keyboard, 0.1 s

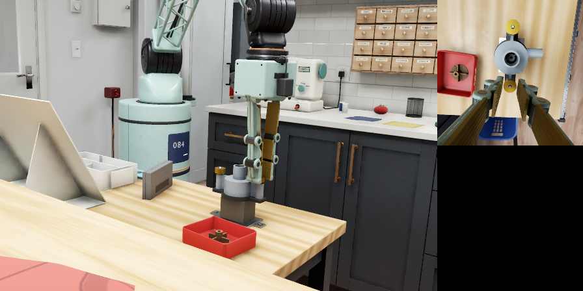R 102 247 994, 0 100 0, 67 0 75, 30. Camera 1196, 1 19 98, 100 -4 0

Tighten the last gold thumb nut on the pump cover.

> f1 q8 x1
